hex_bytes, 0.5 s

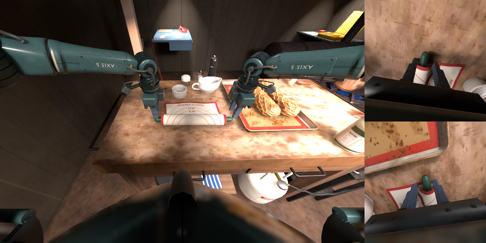R 227 355 406, -1 100 8, 2 8 -100, 36. L -114 355 403, 0 100 8, -1 -8 100, 36. Base. Camera 1330, 0 72 70, 100 0 0

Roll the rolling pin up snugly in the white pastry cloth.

7FF8059C1800800800B508187F89B67F97FD7FFB51800800800
